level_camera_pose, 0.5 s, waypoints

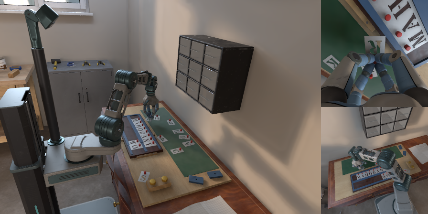R -38 696 1329, 3 100 5, -45 -3 89, 6, tips 0 -11 158, 13 0 158, 0 14 158, -13 0 157. Base. Camera 775, 2 43 90, 100 -4 0
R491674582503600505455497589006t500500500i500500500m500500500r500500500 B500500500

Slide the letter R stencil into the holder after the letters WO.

R486674537501600502506498600000t500509496i489500494m500488494r509500495
